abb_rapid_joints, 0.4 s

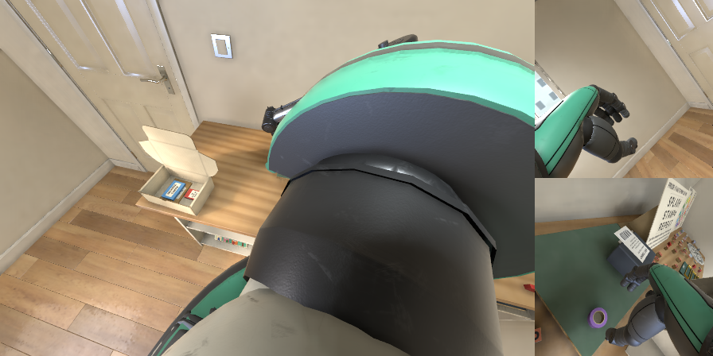R joints 50 89 -86 96 65 -87 154, 229 -587 920, -3 -2 -100, -75 -66 3, 70, tips 15 4 124, 24 89 125, 6 89 125, -10 40 66, -21 39 59. L joints -9 36 -6 113 8 -21 27, 518 255 1018, 64 -10 -76, -75 12 -65, 34, tips 15 -22 124, 21 -71 125, 4 -72 125, -12 -72 122, -27 -74 109. Torso joints 406. Base. Head -58 52. Camera 44 -64 1458, 32 -52 -79, -85 -53 1
T_ROB_R: MoveAbsJ [49.7,88.9,-86.3,95.8,65.0,-87.5,153.9], vmax, fine, tool0;
T_ROB_R: g_MoveTo 69.7;
T_ROB_R: Set_thumb [14.8,4.4,124.3];
T_ROB_R: Set_index [23.5,89.3,124.9];
T_ROB_R: Set_middle [6.4,88.9,124.9];
T_ROB_R: Set_ring [-10.3,39.9,65.8];
T_ROB_R: Set_little [-21.3,38.8,59.3];
T_ROB_L: MoveAbsJ [-9.5,35.5,-6.1,113.2,7.6,-20.5,26.6], vmax, fine, tool0;
T_ROB_L: g_MoveTo 34.1;
T_ROB_L: Set_thumb [14.7,-22.4,124.1];
T_ROB_L: Set_index [20.8,-71.2,125.2];
T_ROB_L: Set_middle [3.8,-71.6,124.8];
T_ROB_L: Set_ring [-12.5,-71.8,121.5];
T_ROB_L: Set_little [-27.4,-73.9,108.9];
Set_torso [406.2];
Set_base [0.0,0.0,0.0];
Set_head [-58.0,52.0];

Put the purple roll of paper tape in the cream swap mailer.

T_ROB_R: MoveAbsJ [45.5,82.5,-88.5,88.8,63.9,-81.5,156.1], vmax, fine, tool0;
T_ROB_R: g_MoveTo 64.0;
T_ROB_R: Set_thumb [14.8,6.6,124.3];
T_ROB_R: Set_index [23.5,85.2,124.9];
T_ROB_R: Set_middle [6.4,86.9,124.9];
T_ROB_R: Set_ring [-10.3,39.8,65.8];
T_ROB_R: Set_little [-21.6,39.5,58.9];
T_ROB_L: g_MoveTo 34.4;
T_ROB_L: Set_thumb [13.8,-22.3,124.1];
T_ROB_L: Set_little [-28.0,-73.8,108.9];
Set_base [0.0,0.1,0.0];
